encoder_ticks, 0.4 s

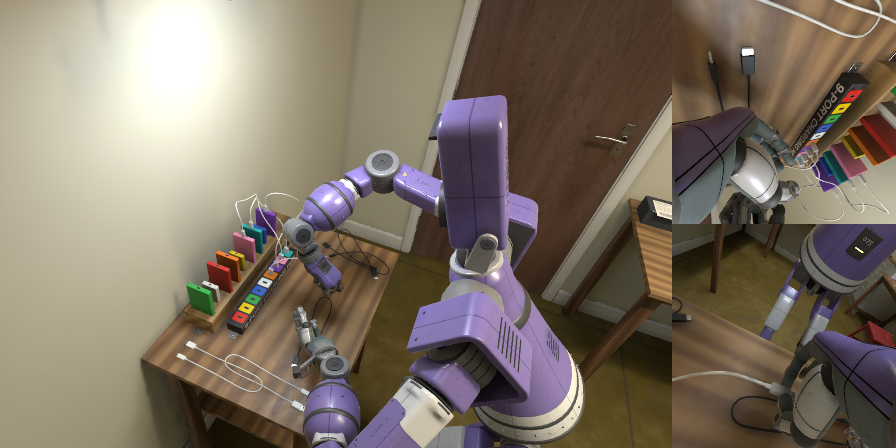R joints 121 22 -113 87 122 -83 -115, 432 -79 93, 10 -8 -99, -99 13 -11, 0, tips 17 36 105, 20 57 108, 7 45 63, -10 42 56. L joints 69 59 -88 125 -37 -24 -87, 454 46 119, 67 -67 32, -18 27 95, 19, tips 15 -30 124, 24 -64 125, 6 -64 125, -10 -40 66. Torso joints 400. Base. Camera 175 666 1049, 24 -71 -66, -92 -38 8
3427,2303,759,3033,3435,1101,736,0,17,36,105,20,57,108,7,45,63,-10,42,56,2831,2718,1052,3470,1626,1772,1062,19,15,-30,124,24,-64,125,6,-64,125,-10,-40,66,400,0,0,2048

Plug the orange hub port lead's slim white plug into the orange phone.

3447,2281,780,2969,3431,1216,999,0,19,47,100,21,45,101,7,45,63,-10,42,56,2832,2719,1052,3470,1626,1772,1062,19,15,-29,124,24,-64,125,6,-64,125,-10,-40,66,400,0,0,2048
